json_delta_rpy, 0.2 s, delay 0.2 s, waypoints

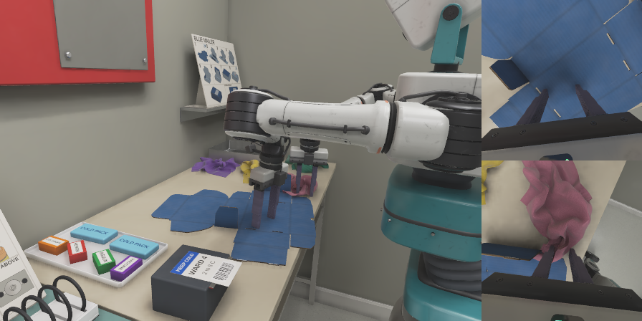R 431 -270 16, 4 -7 -100, -93 -37 -1, 38. L 452 13 16, 8 -1 -100, -12 -99 0, 70. Base. Camera 74 784 429, 50 -83 -27, -85 -52 3

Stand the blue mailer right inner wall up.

{"right": {"position": {"x": 4.5, "y": 0.9, "z": -5.0}, "rotation": {"roll": 0.0, "pitch": 0.5, "yaw": 0.6}, "grip": 0.22}, "left": {"position": {"x": -0.3, "y": 0.7, "z": -10.8}, "rotation": {"roll": 0.0, "pitch": 0.0, "yaw": -0.1}}, "base": {"forward": 0.3, "left": 0.0, "turn_left": 0.0}}
